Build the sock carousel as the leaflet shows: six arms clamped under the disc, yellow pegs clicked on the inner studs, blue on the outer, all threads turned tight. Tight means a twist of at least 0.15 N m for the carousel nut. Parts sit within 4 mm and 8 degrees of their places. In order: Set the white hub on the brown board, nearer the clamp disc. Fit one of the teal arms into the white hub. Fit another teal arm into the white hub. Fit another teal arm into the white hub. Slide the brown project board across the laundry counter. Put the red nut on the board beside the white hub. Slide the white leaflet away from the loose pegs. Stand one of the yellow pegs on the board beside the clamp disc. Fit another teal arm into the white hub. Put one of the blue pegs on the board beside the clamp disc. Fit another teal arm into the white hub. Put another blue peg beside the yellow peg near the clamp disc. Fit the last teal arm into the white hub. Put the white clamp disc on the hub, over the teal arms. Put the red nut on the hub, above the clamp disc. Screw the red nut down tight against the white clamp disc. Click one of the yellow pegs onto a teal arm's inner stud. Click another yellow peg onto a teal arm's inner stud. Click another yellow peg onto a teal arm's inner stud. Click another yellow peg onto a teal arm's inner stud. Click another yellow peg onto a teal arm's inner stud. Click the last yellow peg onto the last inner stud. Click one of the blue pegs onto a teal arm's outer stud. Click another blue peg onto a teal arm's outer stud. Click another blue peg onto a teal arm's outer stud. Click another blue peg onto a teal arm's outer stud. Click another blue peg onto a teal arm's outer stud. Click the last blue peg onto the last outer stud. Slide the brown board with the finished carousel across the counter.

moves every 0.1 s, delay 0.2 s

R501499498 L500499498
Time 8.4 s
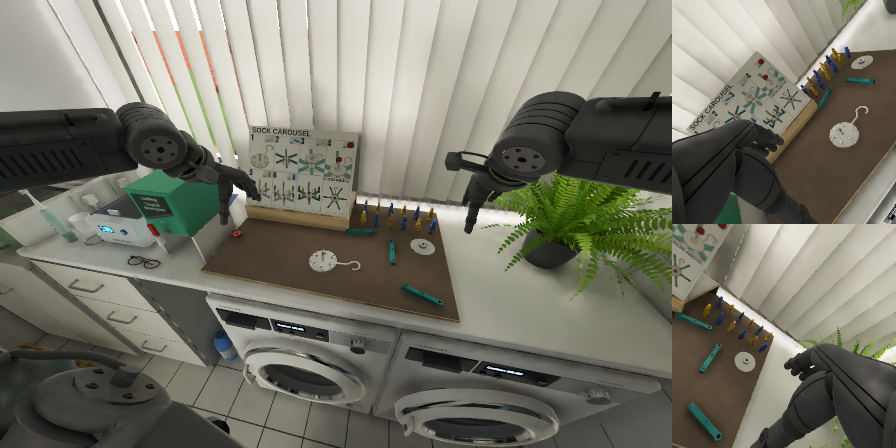C539 R566563340500600500541500591080t513490603i518589604m503590605r489590602l476588586e599514254 L449568351500600500459500409081t513510603i518411604m503410605r489410602l476412586e389521274 E524538

hold
Li501500500r500509501l500502501
Lm501500500r500536496l502520506
Li502500500m502500500r502553473l505545497
Lr502543457l506551473
Lr502519463l503531461
Ll502509469
Ll500500489
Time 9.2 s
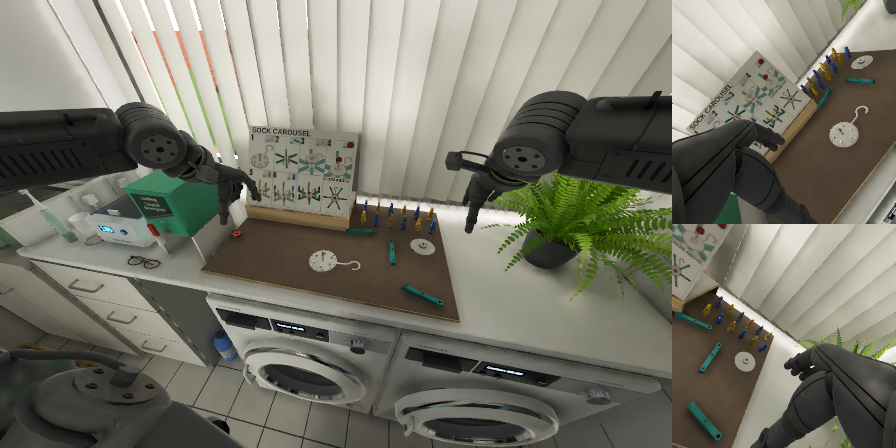C539 R566563340500600500541500591080t513490603i518589604m503590605r489590602l476588586e599514254 L449568351500600500459500409081t513510603i520411604m505410605r491464577l481459582e389521274 E524538

Lr500499496l501500496
L500500499r500500498
L496501501500499499500
L490505504500497497500r500499499l500499499e493514501
L484510508500495495500r500499499e489525501
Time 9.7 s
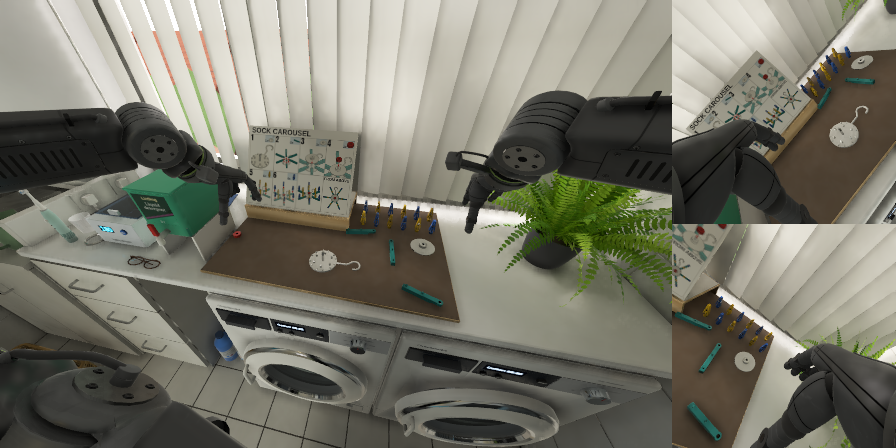C539 R566563340500600500541500591080t513490603i518589604m503590605r489590602l476588586e599514254 L449568351500600500459500409081t513511603i520411604m505410605r491467557l482468551e389521274 E524538

L480517512500494493500e486536503
L480524516500494492500e486545507
L486532519499495492500e489550514
R500500499 L497538521498498493500e494553522
L510542523498501495500e501554532
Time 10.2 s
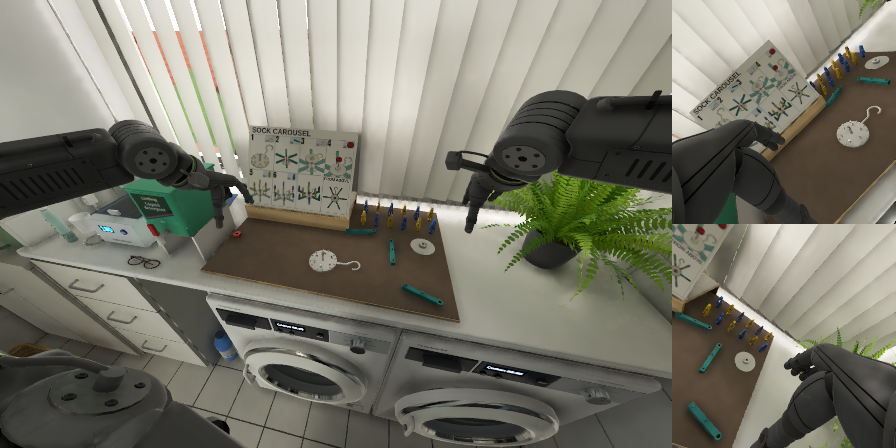C539 R566563340500600500541500591080t513490603i518589604m503590605r489590602l476588586e599514254 L442574356509600500466503406081t513511603i520411604m505410605r492466556l482467550e384531274 E524538

L522541525498504498500e507548538
L532537525499507501500e516539543
L538531524500508505500e521529545
Re499499501 L539523522502509507500e524518543
L537515520503509509500e524509539
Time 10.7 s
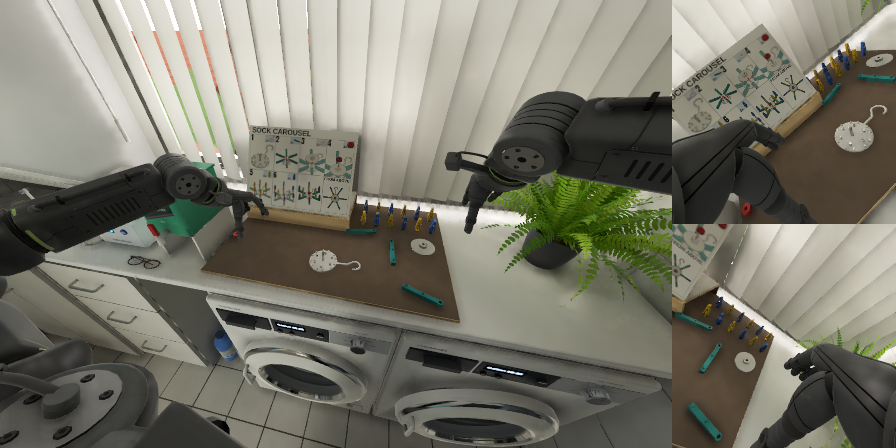C539 R566563340500600500541500591080t513490603i518589604m503590605r489590602l476588586e599514254 L448590366514599496463501407081t513511603i520411604m505410605r492466556l482467550e385551286 E524538

Re498499502 L531507517505508510500e523501533
Re498500501 L523503513505506509500e519496526
L515500508504504507500
L508499504
hold
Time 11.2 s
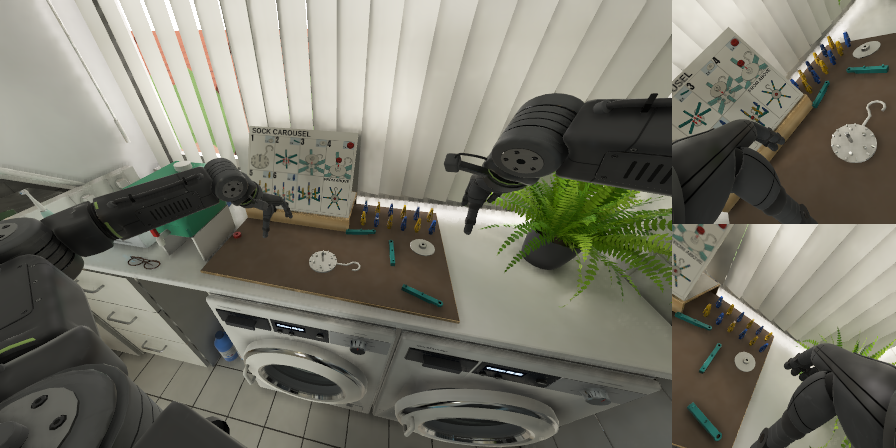C539 R565564339500600500541500591080t513490603i518589604m503590605r489590602l476588586e598513254 L460596373502600499453500412081t513511603i520411604m505410605r492466556l482467550e393556300 E524538

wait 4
L501499498
L501498497
hold
hold
hold
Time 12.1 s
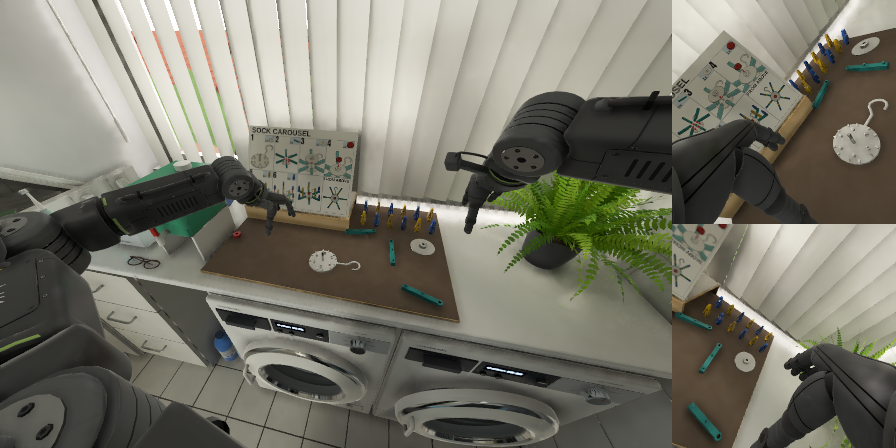C539 R565564339500600500541500591080t513490603i518589604m503590605r489590602l476588586e598513254 L462596374500600500452500412081t513511603i520411604m505410605r492466556l482467550e395555302 E524538

L514510499500496500500t500498500i500504501m500502500
L528521500500491500500t500493501i500510501m500507500
L542533501500487500500t500488501i500514501m500512500
L549539502500484500500t500485501i500512500m500512500
L552542502501484500500t500487500i500511500m500512500
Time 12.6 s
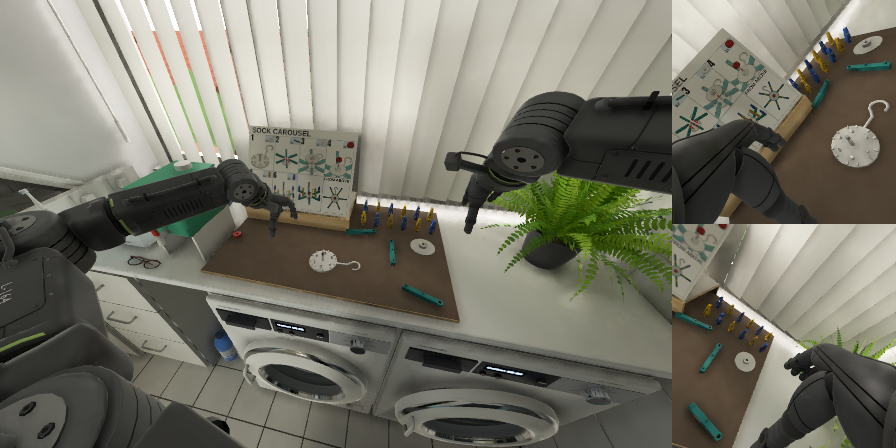C539 R565563340500600500541500591080t513490603i518589604m503590605r489590602l476588586e598513254 L465599374500600500455500411080t513508604i520416605m505413605r492466556l482467550e397555305 E524538

L550542502501484500500t500488500i500511500m500512500e543513533
L542539500501487500500t500487500i500511500m500512500
L532533500501490500500t500488500i500510500m500512500
L519522499501494500500t500495500m500505500
Lt500497500m500505500
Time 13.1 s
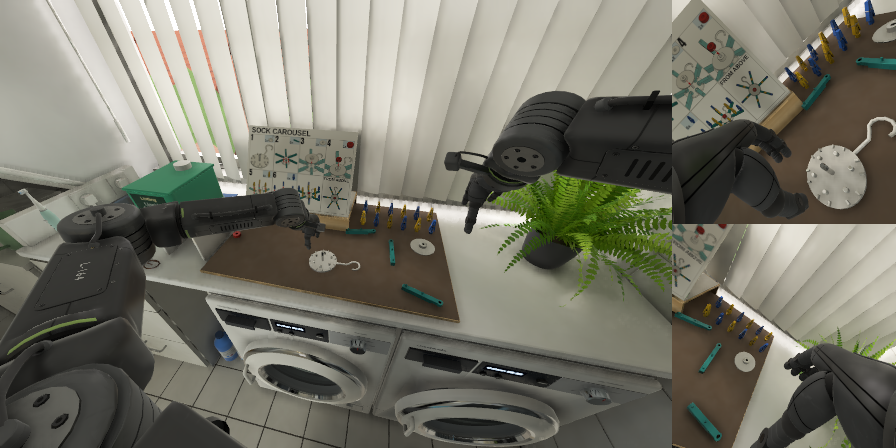C539 R565563339500600500541500591080t513490603i518589604m503590605r489590602l476588586e598513254 L484615376500600499475499403040t513487605i520436606m505433605r492466556l482467550e412560317 E524538

Lt500498499i500503499m500502499
Lt501490497i499506498m500506498r500500498l500500499
Lt500499500i500501500m500501500r500500499l500501500
Lt500494499i500502500m500503500r500500499l500500499
L502503499t499504501i501497501m500499501r500500501l500500501
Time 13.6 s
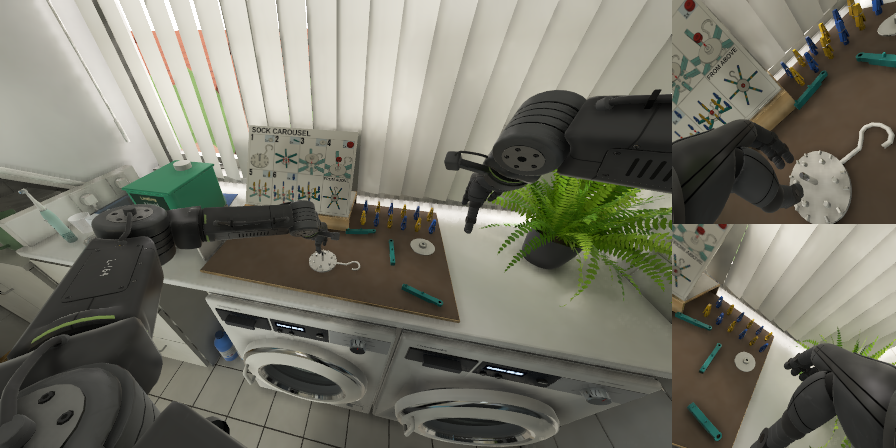C539 R565563339500600500541500591080t513490603i518589604m503590605r489590602l476588586e598513254 L489621376500600500480500402022t513478604i520445605m505442604r492466555l482467550e417563320 E524538

L503509500
L503516501500500499500t500504501
L502521500i500499500
L501519500t500496500i500505500m500505500
L500514499t500495500
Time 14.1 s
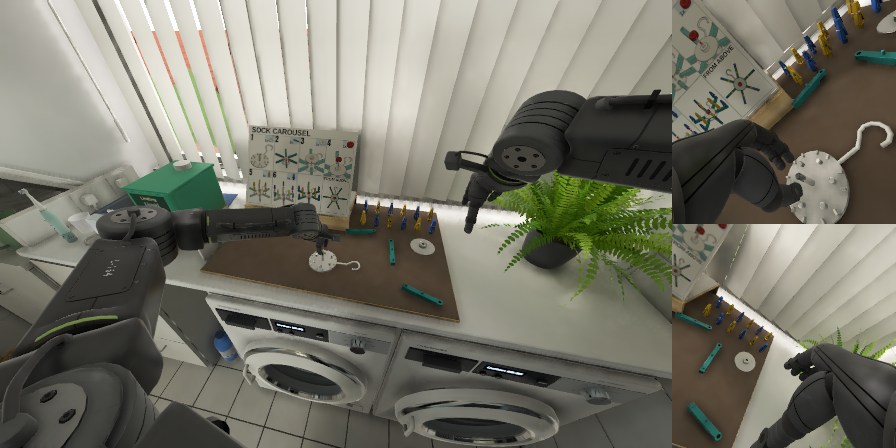C539 R565563339500600500541500591080t513490603i518589604m503590605r489590602l476588586e598513254 L489624376500600500480500402023t512479604i520443605m505443605r492466555l482467550e417564320 E524538

L500508499t500495500i500505500m500505500
Lt500496500i500506500m500505500
Lt500496500i500505500m500505500
Lt500496500i500506500m500505500
Lt500496500i500506500m500505500
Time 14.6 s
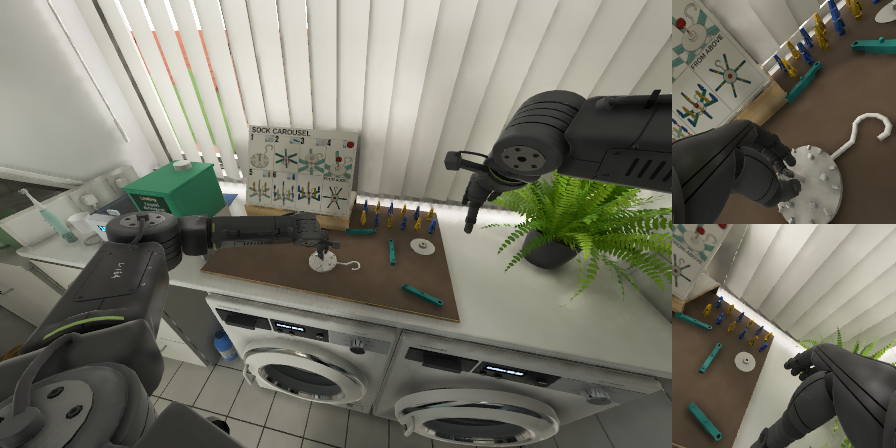C539 R565563339500600500541500591080t513490603i518589604m503590605r489590602l476588586e598513254 L490629377501600500480500402012t513474604i520449606m505449605r492466556l482467550e418566320 E524538

Lt500496500i500506500m500505500
Lt500496500m500505500
Lt500498499i499502499m500501499
Lt501493497i498503498m500503497r500500498l501500498
hold
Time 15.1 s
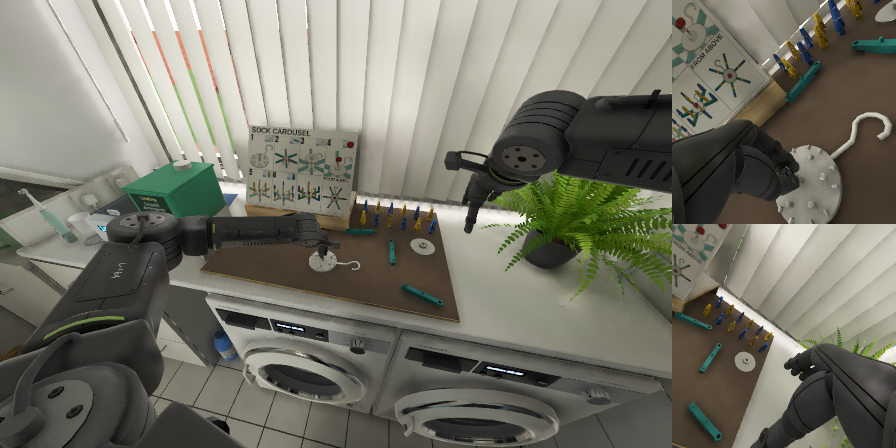C539 R565563339500600500541500591080t513490603i518589604m503590605r489590602l476588586e598513254 L490630377501600500480500402001t513469605i521457606m505456606r492466556l482467550e418566320 E524538

L501498498i499503499m500503499r500500497l501500498
L502491498501501500500t500495499l500500498
L505484498501504500500r500500498l500500498
L513480497500514500500r500499498
L523481496500527500500l500499499
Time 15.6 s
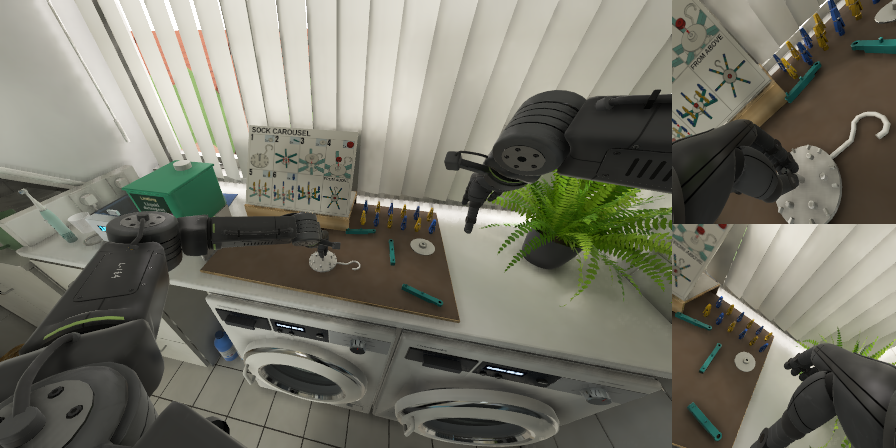C539 R565563339500600500541500591080t513490603i518589604m503590605r489590602l476588586e598513254 L490629376501600500480500402000t513468604i520457605m506455605r492466553l482467548e418566320 E524538

L536486494500541500500e510491506
L545491493500551500500m499504498r500499499l500499499e519492510
L551495492500557500500t500494498
L553496492501560499500t500493498i499504499r500499498l500500499
L555496493501561498500l500500499
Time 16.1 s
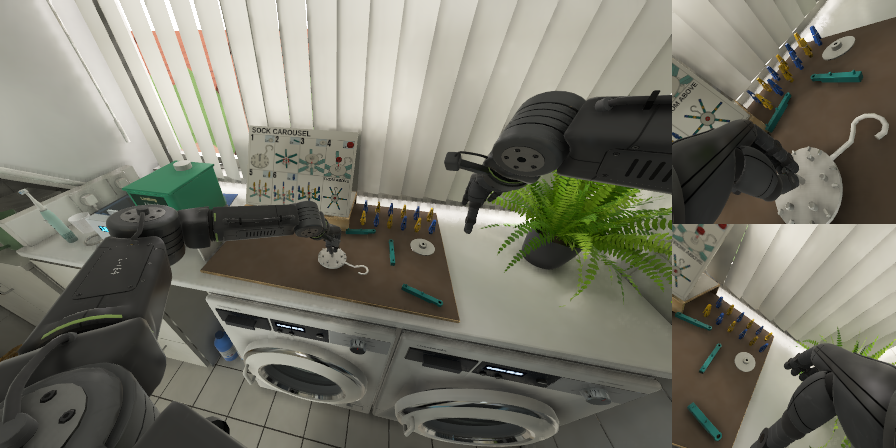C539 R565563339500600500541500591080t513490603i518589604m503590605r489590602l476588586e598513254 L500624375500600499443499418000t513468604i520457605m505456605r492465551l482466546e421563322 E524538

L554496493501561498500i499505498l500500499
L551499492500557498500
L545504492500550497500
L533511493500536497500
L520515494500523498500
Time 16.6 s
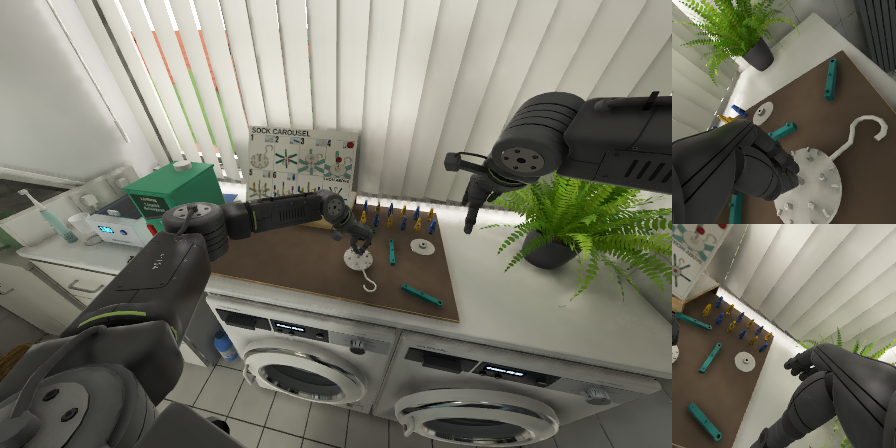C539 R565564339500600500541500591080t513490603i518589604m503590605r489590602l476588586e598513254 L521623373498600500401498487000t513468604i520459605m505456605r492464549l482466544e440567328 E524538

L509512496
hold
hold
hold
hold
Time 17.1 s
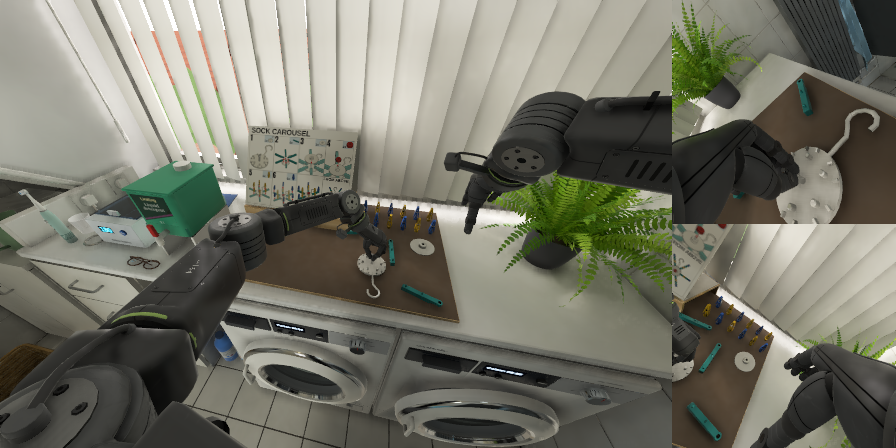C539 R565564339500600500541500591080t513490603i518589604m503590605r489590602l476588586e598513254 L529628371500600499402501521000t513467604i520460605m505456605r492464549l482466544e454573328 E524538

L500499499500508495500
L499499498499514491500
L498499498499514491500
hold
hold
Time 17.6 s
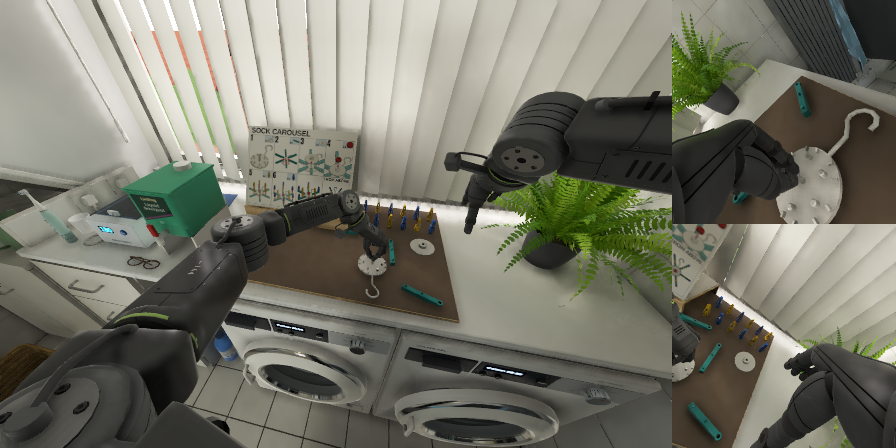C539 R565564339500600500541500591080t513490603i518589604m503590605r489590602l476588586e598513254 L530628371504600499404505528000t513467604i520460605m505456605r492464549l482466544e455574328 E524538

R500499498
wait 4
L499499499
hold
hold
hold
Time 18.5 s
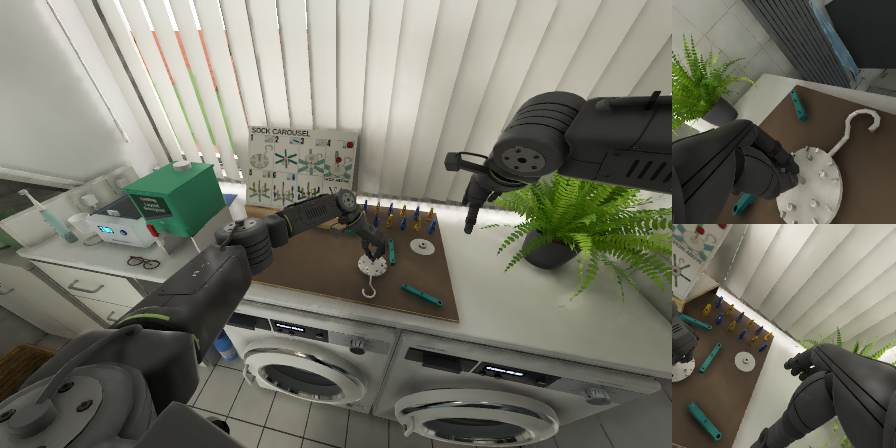C539 R565564339500600500541500591080t513490603i518589604m503590605r489590602l476588586e598513254 L529628371509600498407509535000t513467604i520460605m505456605r492464549l482466544e456575328 E524538

L499499498
L498500498
L498502498500499500500
L498504498
L499505498
L499505498
hold
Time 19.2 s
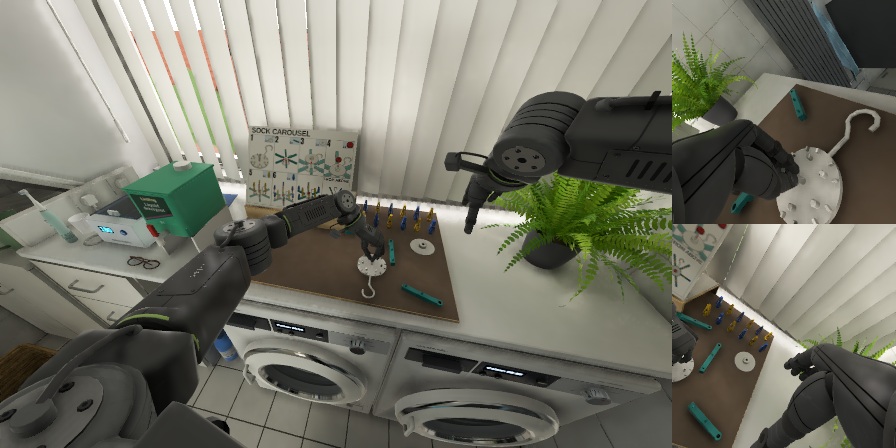C539 R565564339500600500541500591080t513490603i518589604m503590605r489590602l476588586e598513254 L529629371509600498406509534000t513467604i520460605m505456605r492464549l482466544e456576327 E524538

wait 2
Lt501495498i499501500m500502499
Lt500501500i500495501m501496500r500500502l501500501
Lt500509500i501487501m501489500r500503503l501501503
Lt500512500i501485500m500487500r500502504l500501503
Li501486500m500489500r500500502
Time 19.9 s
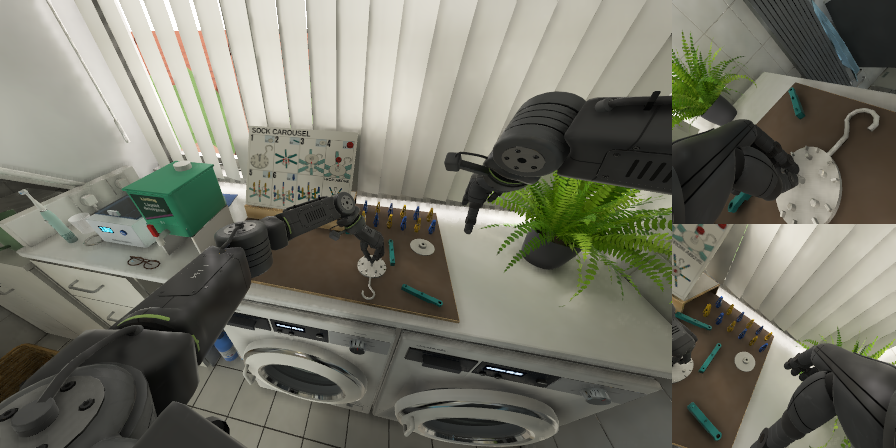C539 R565564339500600500541500591080t513490603i518589604m503590605r489590602l476588586e598513254 L529630371509600498406510534000t513467604i520459605m505455605r492464549l482466545e456576327 E524538

Li499493499m500495500r500500502l500500501
Li499497500m500499500r500500502l500500501
Ll500500501
L501495498r500500502l500500501
L502486497500498500500l500500501
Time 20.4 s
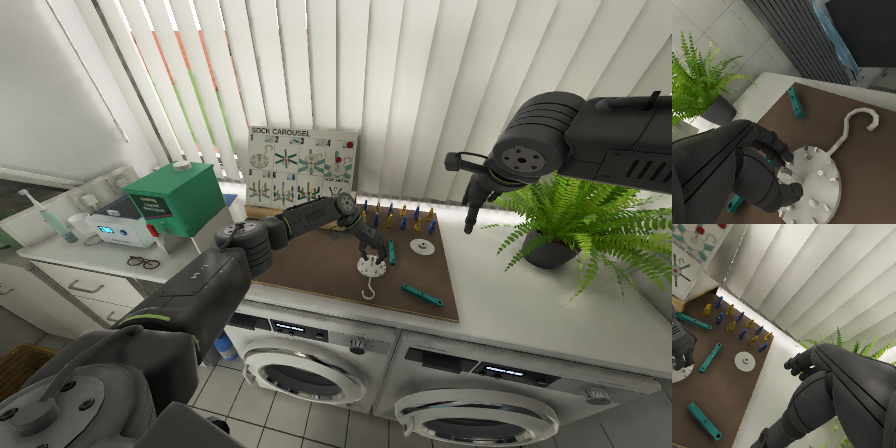C539 R565564339500600500541500591080t513490603i518589604m503590605r489590602l476588586e598513254 L529630371509600498406509534024t513479604i520442605m505442605r492466554l482467548e456576327 E524538

L508479492500492501500l501500501e488486503
L516478485501481502500e480484504
L525482476501471503500e479481504
L533490468500462502500
L538495463500457502500
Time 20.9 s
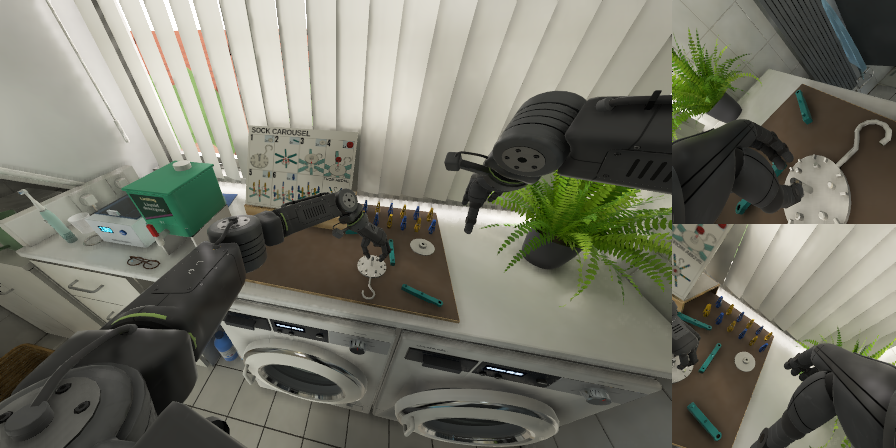C539 R565563339500600500541500591080t513490603i518589604m503590605r489590602l476588586e598513254 L531625369508600499404508526025t513479604i520442605m505442605r492466556l482467549e452573328 E524538

L541499460499455501500
L543500459498455501500e525489502
L544501459498453500500
L546501460499450500500
L544503463500451500500e560510492
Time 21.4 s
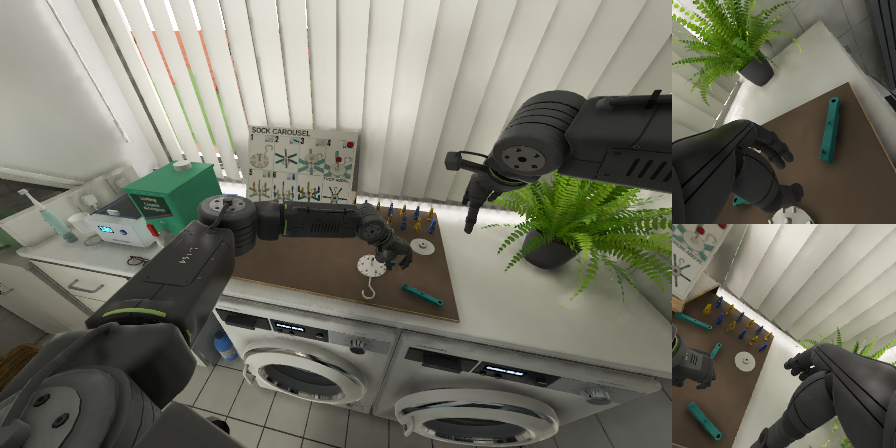C539 R565563339500600500541500591080t513490603i518589604m503590605r489590602l476588586e598513254 L545624356501600501405502469025t513479604i520442605m505442605r492466556l482467549e452564330 E524538

L537506469500458500500e559509489
L526508478500470500500e545505490
L514506487500482500500e527503493
Le514502496
hold
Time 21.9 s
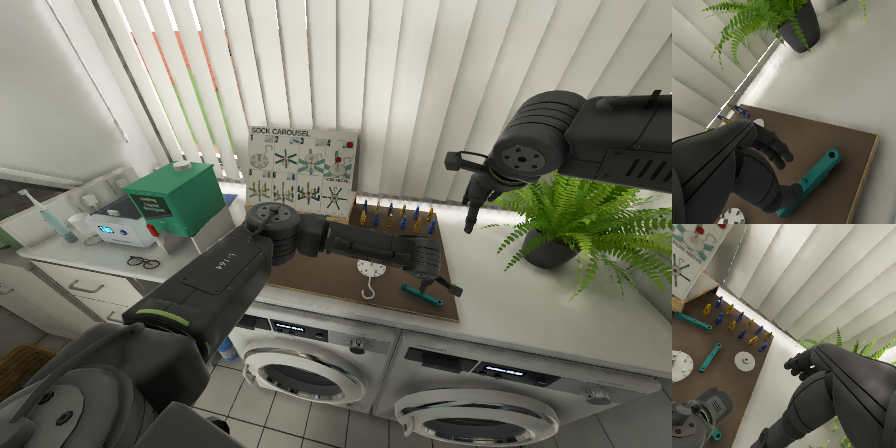C539 R565563339500600500541500591080t513490603i518589604m503590605r489590602l476588586e597513254 L561626342500600500440500420025t513479604i520442605m505442605r492466556l482467549e472567327 E524538

hold
hold
hold
hold
hold
L499500500
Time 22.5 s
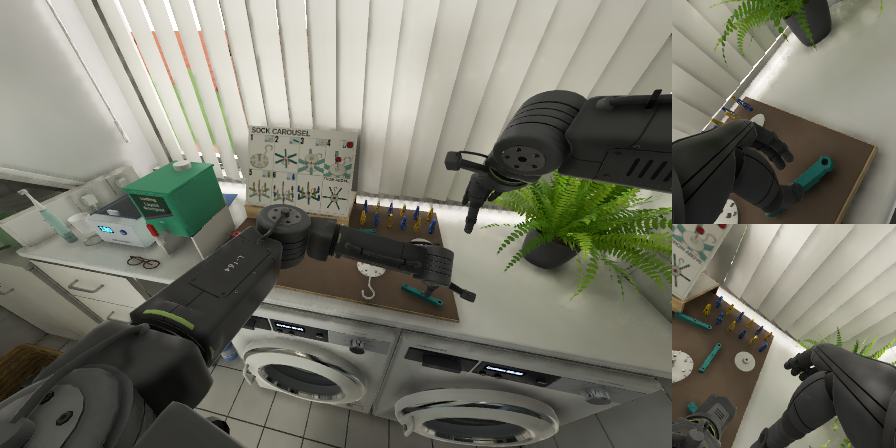C539 R565563339500600500541500591080t513490603i518589604m503590605r489590602l476588586e597513254 L563627341500600500446500416025t513479604i520442605m505442605r492466556l482467549e475567326 E524538

hold
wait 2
L499508499500501500500
L499516499
L499521499
L499521499t500499500i500503500m500502500
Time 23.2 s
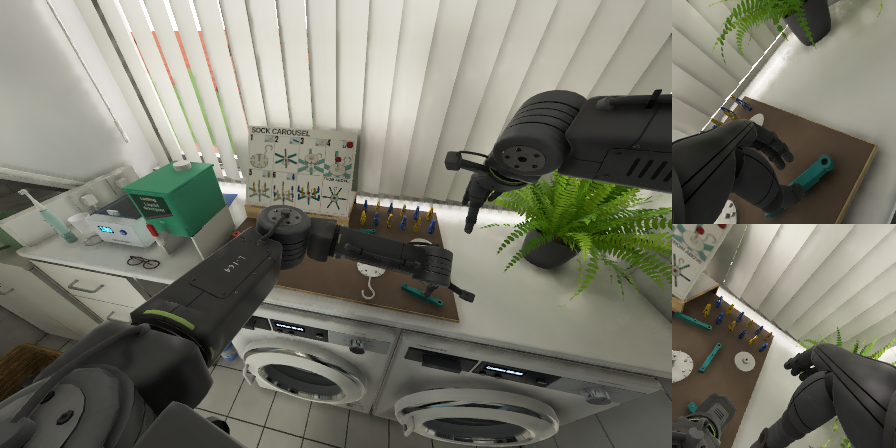C539 R565563339500600500541500591080t513490603i518589604m503590605r489590602l476588586e598513254 L563628341500600500445500416025t513479604i520442605m505442605r492466556l482467549e475567326 E524538

L499516499t500497500i500505500m500504500
L499511498i500505500m500504500
L499505499t500497500i500505500m500504500
Lt500497500i500505500m500504500
Li500505500m500504500
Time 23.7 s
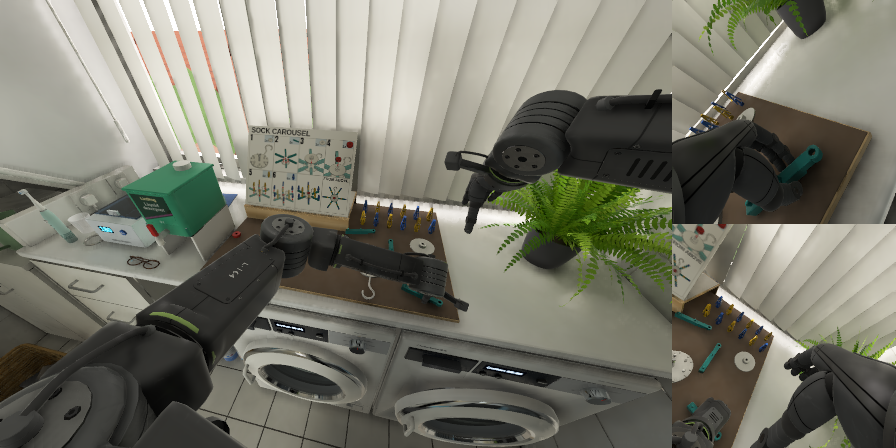C539 R565563339500600500541500591080t513490603i518589604m503590605r489590602l476588586e597513254 L563635341500600500445500416018t513477604i520447605m505446605r492466556l482467549e476572325 E524538

Lt499497501i500506500m500504501
Lt499501500i500501499m500505500
Lt500499500i500502499m500501500
Lt501490497i499505498m500503498r500500499
Lt502481494i498509497m499506496r500500497l500500498
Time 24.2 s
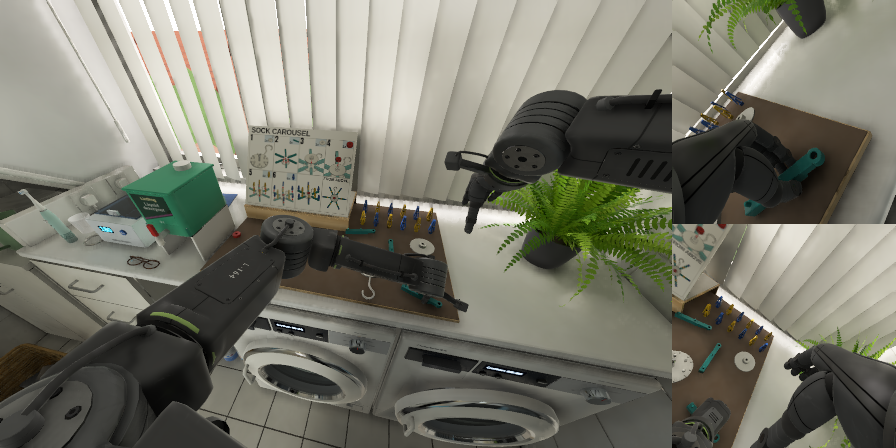C539 R565563339500600500541500591080t513490603i518589604m503590605r489590602l476588586e598513254 L563636341500600500445500416012t512476605i520452605m505451606r492466556l482467549e476572325 E524538

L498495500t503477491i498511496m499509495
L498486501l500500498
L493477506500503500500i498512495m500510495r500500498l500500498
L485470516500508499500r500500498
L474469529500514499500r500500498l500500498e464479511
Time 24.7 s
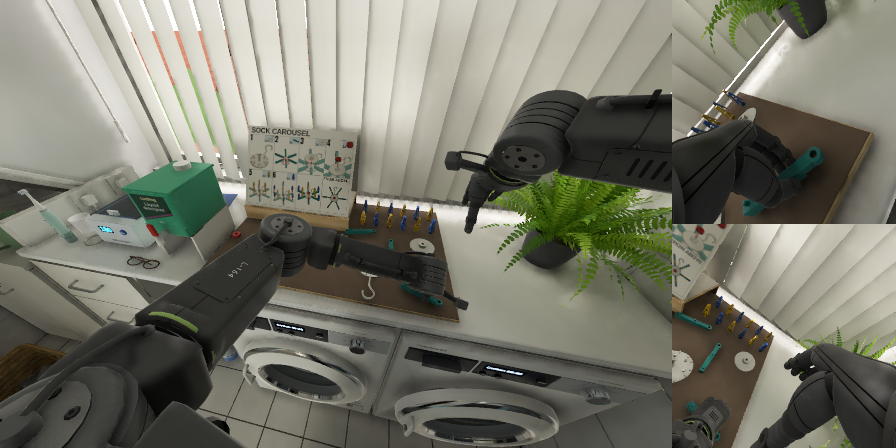C539 R565563339500600500541500591080t513490603i518589604m503590605r489590602l476588586e597513254 L562633342500600500445500416009t513473604i520452605m505451605r492467553l482467547e476572325 E524538

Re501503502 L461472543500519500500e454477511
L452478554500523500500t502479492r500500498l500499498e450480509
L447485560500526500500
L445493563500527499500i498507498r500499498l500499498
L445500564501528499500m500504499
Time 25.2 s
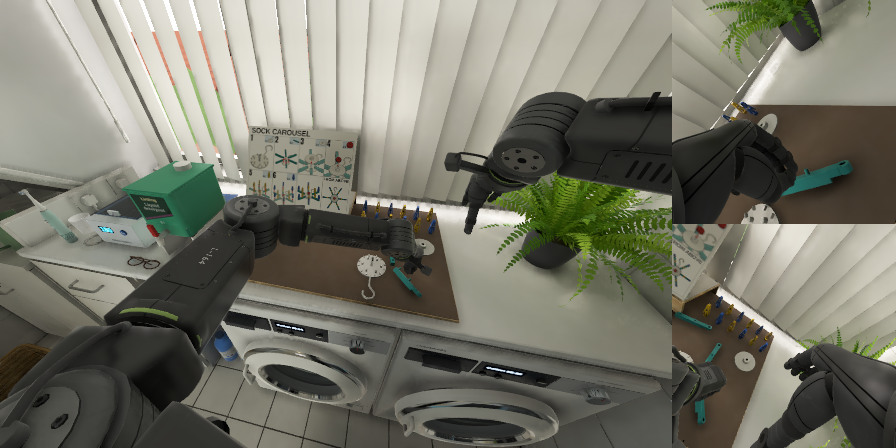C539 R565564339500600500541500591080t513490603i518589604m503590605r489590602l476588586e598513254 L550623357499600499427499431000t513463601i520458603m505458602r492467550l482466544e461564330 E524538

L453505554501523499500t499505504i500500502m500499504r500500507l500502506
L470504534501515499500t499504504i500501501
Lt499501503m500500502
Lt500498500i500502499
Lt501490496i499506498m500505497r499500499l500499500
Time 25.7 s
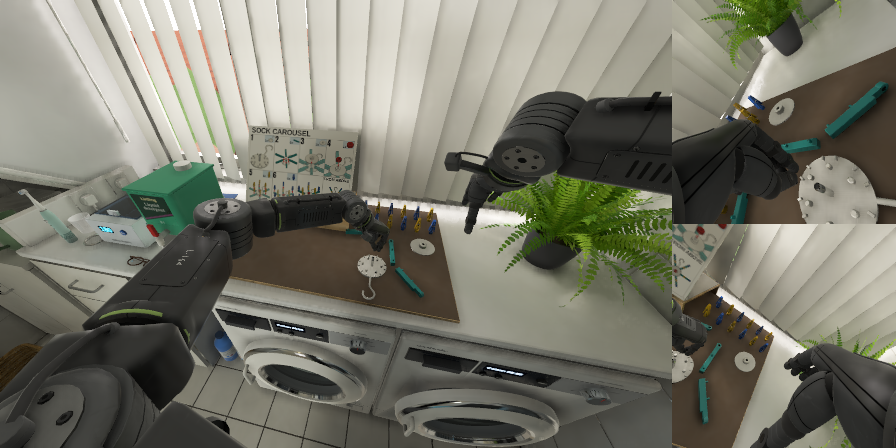C539 R565564339500600500541500591080t513490603i518589604m503590605r489590602l476588586e598513254 L532624378500600499410500457000t513466604i520457606m505457605r492467555l482468549e449565329 E524538

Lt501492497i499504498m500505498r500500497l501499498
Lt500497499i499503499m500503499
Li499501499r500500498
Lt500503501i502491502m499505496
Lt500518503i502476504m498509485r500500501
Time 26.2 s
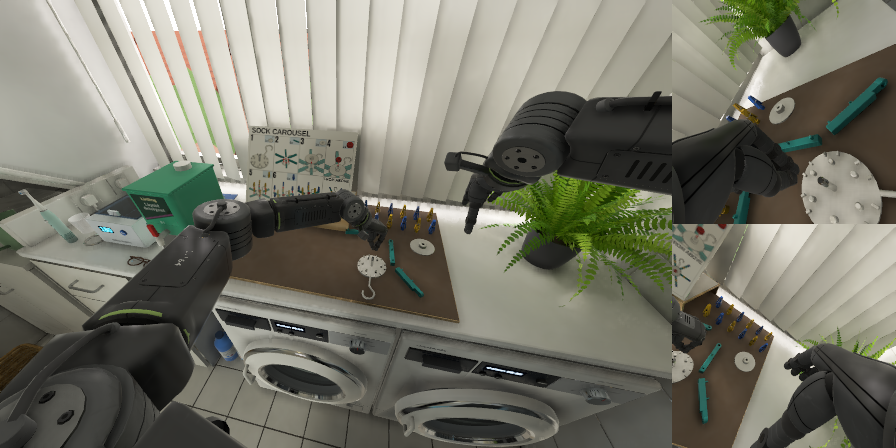C539 R565563339500600500541500591080t513490603i518589604m503590605r489590602l476588586e598513254 L531624378500600500409500458000t512466604i520460605m506459605r492466553l483467548e448566329 E524538

Lt499532501i496459501m499509469l500500501
Lt500534499i495461498m500501464r500500502
Lt500528496i494476496m501496477l500500501
Li495487496l500500501
Lt500508498m501498497r500500501l500500501
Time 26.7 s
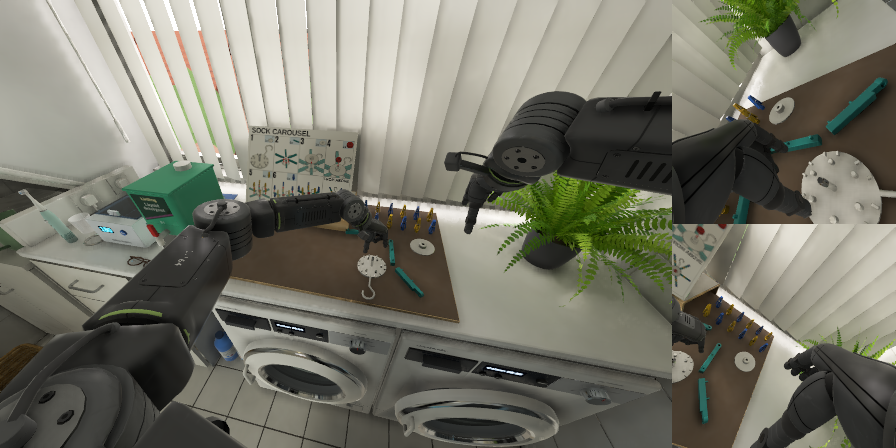C539 R565564339500600500541500591080t513490603i518589604m503590605r489590602l476588586e598513254 L531624378500600500409500458043t512499606i517419607m504467568r492466554l482467548e448566329 E524538

hold
hold
L512499484508500504500t500492501i500504501
L525500469515499508500t500489501i500510501
L539500453523500511500t500487501i500511501
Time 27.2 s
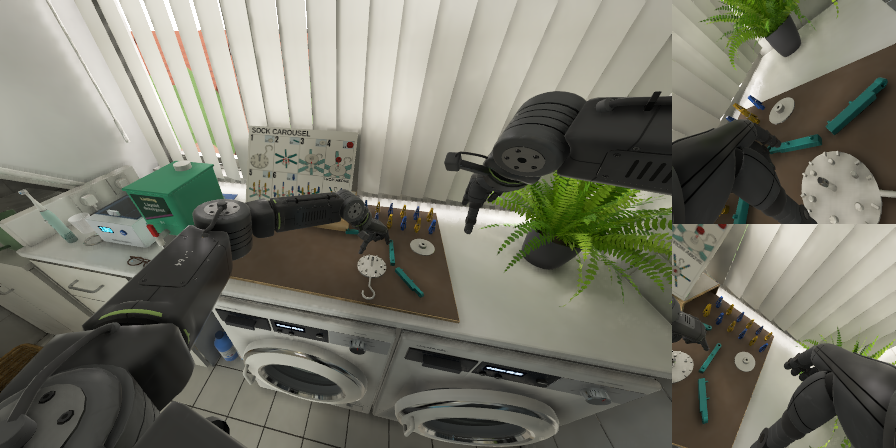C539 R565564339500600500541500591080t513490603i518589604m503590605r489590602l476588586e598513254 L531624378500600500409500458060t512510603i513411604m506464563r492467556l482467550e448566329 E524538

L547500445528500513500t500488500i500512500
L550501443530500513500t500488500i500513500
L549502446530499512500t500488500i500513500
L540505455525499509500t500488500i500513500
L530508465520499507500t501500500i500502500e549508489
